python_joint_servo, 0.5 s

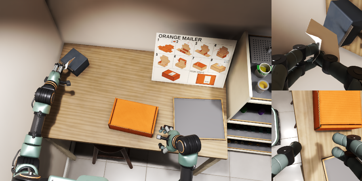R joints -1 10 136 35 -112 21, 405 -164 211, 27 39 -88, 96 -4 28, 44, tips 0 -31 146, 12 30 146, -12 30 147. L joints 12 26 95 18 -44 1, 678 399 213, 88 7 -46, -47 11 -88, 0, tips 0 5 145, 12 -5 147, -12 -6 146. Torso joints 786. Base. Camera 78 -105 1398, 41 8 -91, 18 -98 0
right.servo_j([-0.019, 0.170, 2.372, 0.612, -1.949, 0.360])
right.gripper.move(0.044)
right.move_thumb(0.000, -0.031, 0.146)
right.move_index(0.012, 0.030, 0.146)
right.move_middle(-0.012, 0.030, 0.147)
left.servo_j([0.207, 0.459, 1.659, 0.314, -0.774, 0.022])
left.gripper.move(0.000)
left.move_thumb(0.000, 0.005, 0.145)
left.move_index(0.012, -0.005, 0.147)
left.move_middle(-0.012, -0.006, 0.146)
torso.move(0.786)
base.move(0.000, 0.000, 0.000)

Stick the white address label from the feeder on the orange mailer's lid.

right.servo_j([-0.019, 0.169, 2.372, 0.611, -1.950, 0.360])
right.move_index(0.012, 0.031, 0.146)
right.move_middle(-0.012, 0.029, 0.147)
left.servo_j([0.322, 0.068, 1.792, -0.094, -1.355, -0.661])
left.move_thumb(0.000, -0.005, 0.141)
left.move_index(0.012, 0.003, 0.143)
left.move_middle(-0.012, 0.003, 0.142)
base.move(0.000, 0.000, 0.001)
